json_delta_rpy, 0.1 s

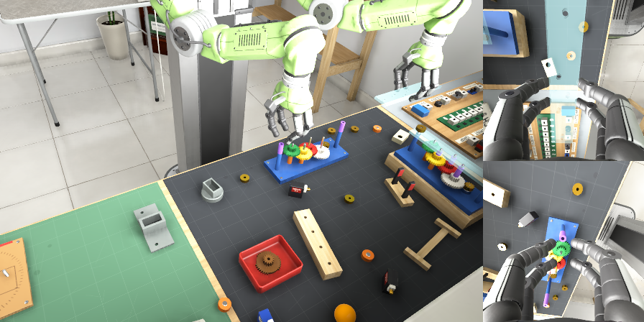R 417 -36 131, -1 4 -100, -96 -27 0, 22, tips 18 -19 147, 18 19 146, -18 19 146, -18 -19 146. L 427 396 148, 0 -1 -100, -100 1 0, 38, tips 19 26 146, 18 -27 146, -18 -27 146, -18 27 145. Base. Camera 953 -506 688, -61 39 -69, 49 87 6

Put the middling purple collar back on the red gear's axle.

{"right": {"position": {"x": 0.9, "y": -0.5, "z": -7.1}}, "left": {"grip": 0.18}}
